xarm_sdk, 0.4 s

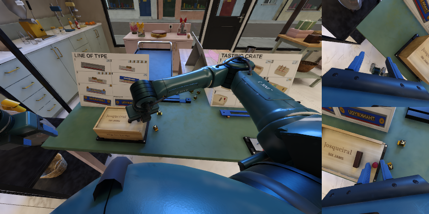R 418 -45 94, 38 5 -92, 13 -99 0, 28. L 397 292 149, 31 6 -95, 17 -99 0, 62. Base. Head -19 46. Camera 106 -26 472, 66 -23 -72, -32 -95 0
right.set_servo_cartesian([417.9, -44.6, 94.4, -179.8, -22.5, 7.1])
right.set_gripper_position(220)
left.set_servo_cartesian([396.8, 292.1, 149.0, -179.8, -18.2, 9.8])
left.set_gripper_position(476)
base.move(0.0, 0.0, 0.0)
head.move(-18.9, 45.8)

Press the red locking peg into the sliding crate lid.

right.set_servo_cartesian([416.6, -45.8, 126.8, -179.8, -22.5, 7.1])
left.set_servo_cartesian([396.6, 292.0, 149.0, -179.8, -18.2, 9.8])
